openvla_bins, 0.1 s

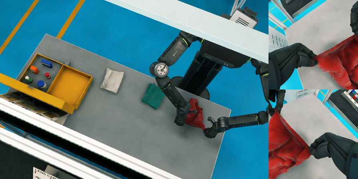R 325 209 1814, 18 -1 98, -23 97 5, 0, tips 15 38 102, 19 46 106, 3 42 103, -8 36 47, -18 35 43. L 482 275 1797, -8 -10 99, 38 -92 -6, 0, tips 13 -36 105, 23 -41 105, 5 -42 107, -9 -36 47, -18 -35 43. Base. Camera 1894, 6 -37 -93

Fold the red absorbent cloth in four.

128 130 128 128 128 128 0 128 128 128 128 128 128 128 128 128 128 128 128 128 128 128 128 130 128 129 128 128 2 128 128 128 128 128 128 128 128 128 128 128 128 128 128 128 136 130 128
